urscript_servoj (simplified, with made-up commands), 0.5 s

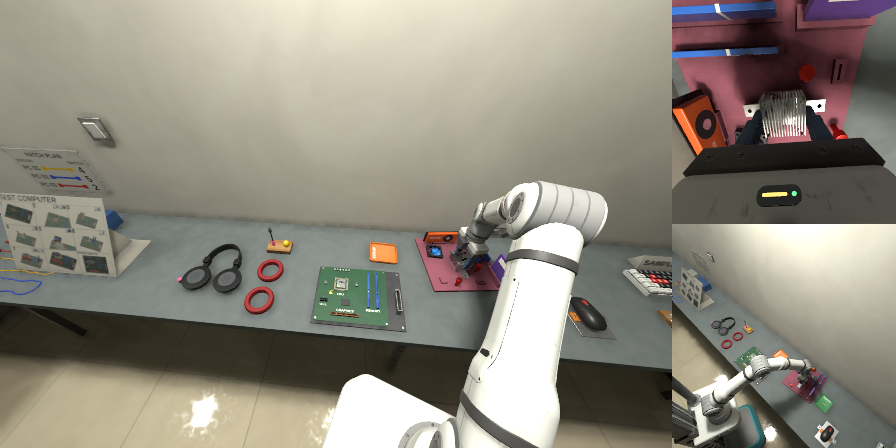R joints 3 49 83 0 47 59, 688 -36 52, 1 0 -100, -89 -47 -1, 57. Torso joints 518. Head 24 43. Camera 1 184 735, 67 30 -68, 41 -91 0
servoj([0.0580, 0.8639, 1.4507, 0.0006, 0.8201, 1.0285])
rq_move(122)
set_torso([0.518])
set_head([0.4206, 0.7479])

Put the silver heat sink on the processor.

servoj([-0.0708, 0.6760, 1.6488, -0.0032, 0.8161, 0.8772])
rq_move(140)
